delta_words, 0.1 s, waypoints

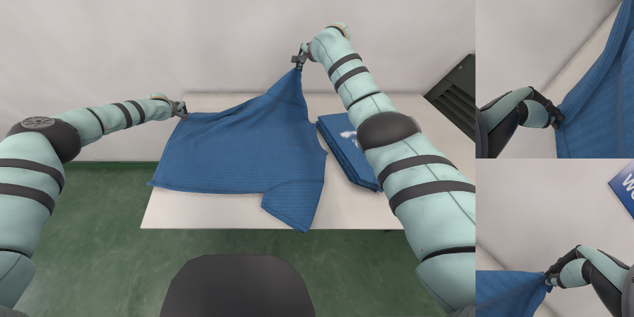R 240 296 650, 2 93 37, 4 -37 93, 0, tips 13 34 106, 18 43 106, 3 40 106. L -242 488 578, 3 98 21, -8 21 -97, 0, tips 11 -50 99, 18 -39 104, 4 -33 100. Base. Head 0 45. Camera 518, 0 82 58, 100 0 0

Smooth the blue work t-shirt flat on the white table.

R right 0 tipaway 0t507545469i496471482m502484489 L up 1 away 1t507473480i497524484m501508496 B501500500 E500499
